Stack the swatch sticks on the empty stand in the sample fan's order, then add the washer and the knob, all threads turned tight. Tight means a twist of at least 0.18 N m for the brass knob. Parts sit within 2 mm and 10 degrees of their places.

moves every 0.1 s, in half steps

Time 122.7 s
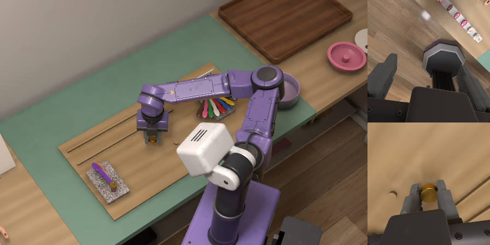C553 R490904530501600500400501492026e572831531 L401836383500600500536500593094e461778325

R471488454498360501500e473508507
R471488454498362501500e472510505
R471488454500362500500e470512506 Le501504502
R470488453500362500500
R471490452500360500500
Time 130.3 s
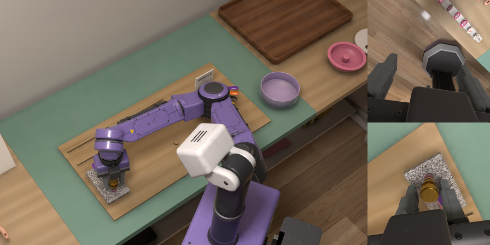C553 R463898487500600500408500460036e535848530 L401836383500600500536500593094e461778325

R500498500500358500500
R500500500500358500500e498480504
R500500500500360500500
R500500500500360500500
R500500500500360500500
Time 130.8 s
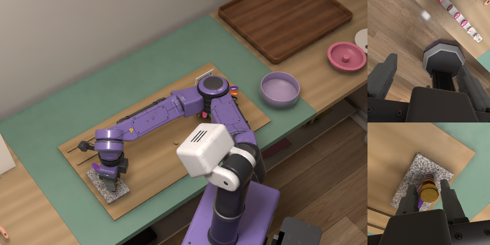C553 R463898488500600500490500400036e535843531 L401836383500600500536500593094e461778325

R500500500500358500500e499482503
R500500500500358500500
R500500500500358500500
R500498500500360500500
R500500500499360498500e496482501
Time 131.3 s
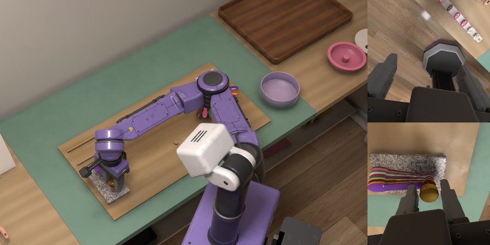C553 R463898487500600500576501435036e534838531 L401836383500600500536500593094e461778325

R500500500500360500500
R500500500500358500500
R500498500500358500500e498482501
R500498500500358500500
R500500500500378500500
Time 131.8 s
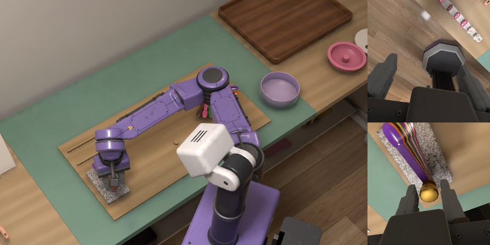C553 R463898487500600500593500536036e534834532 L401836383500600500536500593094e461778325

R500500500500412500500
R501500502500450500464
hold
hold
hold
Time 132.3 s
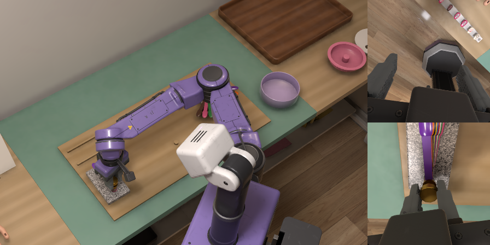C553 R463898488499600500563501577027e534832532 L401836383500600500536500593094e461778325

R500500500500516500500
R500502500500544500500e499514498
R500502500500580500500
R500504500500610500500
R500504500500628500500
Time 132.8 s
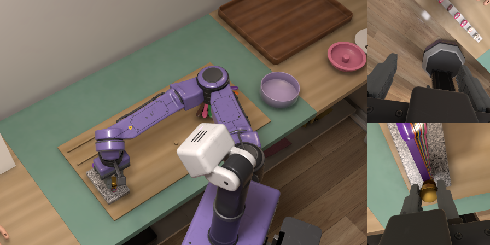C553 R463898488500600500584500555027e534834532 L401836383500600500536500593094e461778325

R500504500500636500500
R500504500500640500500e502520499
R500504500500640500500
R500504500500640500500
R500504500500640500500e504522499
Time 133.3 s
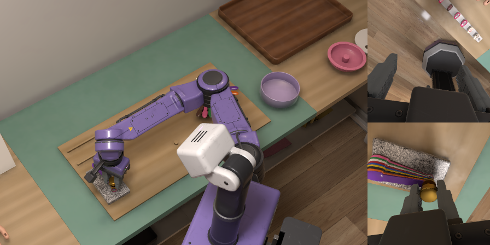C553 R463898488500600500585500448027e534838531 L401836383500600500536500593094e461778325

R500504500500642500500
R500504500500642500500
R500504500500640500500e502526496
R500504500500640500500
R500504500500640500500
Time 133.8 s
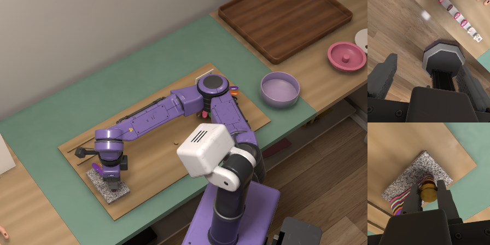C553 R463898487500600500507500400027e534843531 L401836383500600500536500593094e461778325

R500504500500640500500
R500504500500640500500e504528495
R500504500500640500500
R500504500500640500500
R500504500500640500500
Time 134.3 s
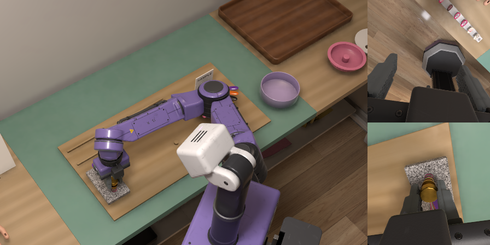C553 R463898487500600500416500445027e535848530 L401836383500600500536500593094e461778325

R500504500500640500500e502530492
R500504500500640500500
R500504500500640500500
R500504500500640500500
R500504500500640500500e504536488
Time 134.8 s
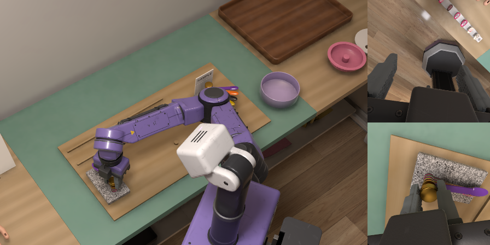C553 R463899487500600500416500555027e536853528 L401836383500600500536500593094e461778325

R500504500500640500500
R500504500500632500500
R500504500500616500500
R500504500500584500500
R500504500500548500500
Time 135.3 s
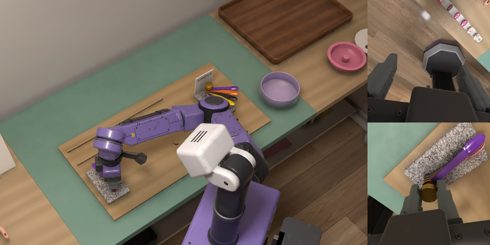C553 R463899488500600500487500599027e536860526 L401836383500600500536500593094e461778325

hold
hold
hold
R500504500500500500510
hold
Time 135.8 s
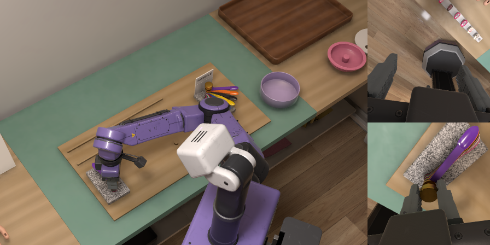C553 R463899488500600500502500600027e536861525 L401836383500600500536500593094e461778325

R500502500
hold
R502498499501490502500
R502496499500450500500
R500496500500406500500
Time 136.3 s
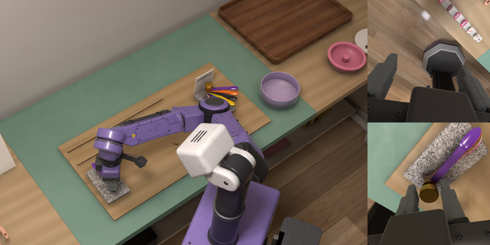C553 R463899487500600500493500600037e536860526 L401836383500600500536500593094e461778325

R498496501500372500500
R500498500500360500500e499470513
R500500500500358500500
R502500499500358500500
R500500500500356500500
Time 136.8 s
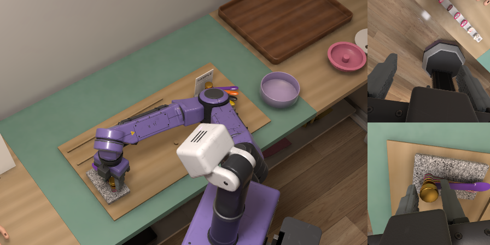C553 R463899487500600500417500556037e535853528 L401836383500600500536500593094e461778325

R500500500500356500500
R501500502500356500500e500474507
R500500500500356500500
R500498500500356500500
R500498500500358500500
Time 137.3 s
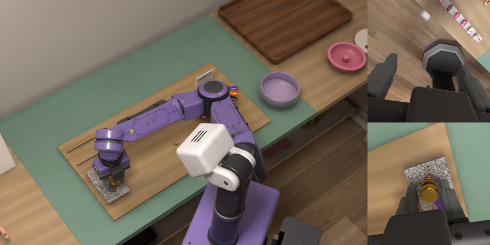C553 R463899487500600500412500452037e535847530 L401836383500600500536500593094e461778325

R501498502500358500500e501480504
R500500500500358500500
R500500500500356500500
R500500500500356500500
R500500500499356498500
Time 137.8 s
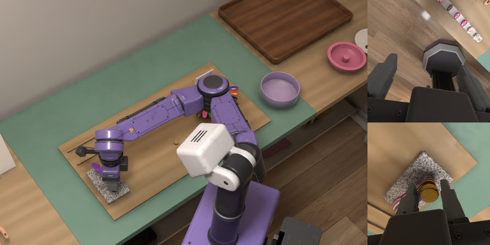C553 R463899488500600501501501400037e534842531 L401836383500600500536500593094e461778325

R500500500499356498500e499484503
R500500500500356500500
R500500500500356500500
R500498500500356500500
R500498500500356500500
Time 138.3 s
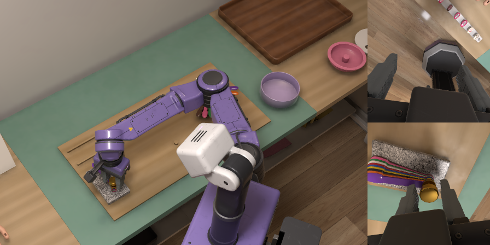C553 R463899488500600501593500464037e534837531 L401836383500600500536500593094e461778325

R500500500500358500500e497488499
R500500500500358500500
R500500500499358498500
R500500500500362500500
R500500500500392500500
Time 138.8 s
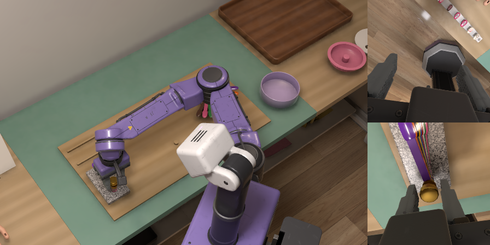C553 R463899488500600500576500565037e534833532 L401836383500600500536500593094e461778325

R500500500500428500464
R500498500500464500500
hold
hold
R500500500500506500500
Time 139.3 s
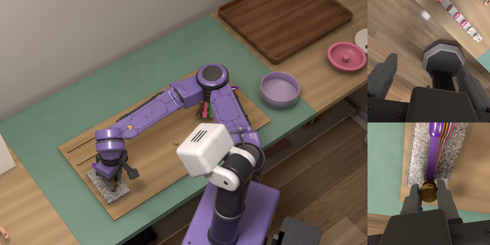C553 R463899488499600500551500586027e534832532 L401836383500600500536500593094e461778325

R500502500500532500500
R500502500500564500500e499514498
R500502500500600500500
R500504500500624500500
R500504500500638500500e502520499
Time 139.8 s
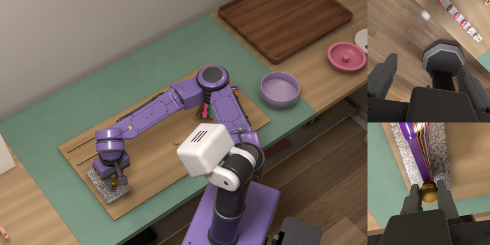C553 R463899488499600500581500558027e534834532 L401836383500600500536500593094e461778325

R500504500500644500500
R500504500500644500500
R500504500500644500500e502520499
R500504500500644500500
R500504500500646500500
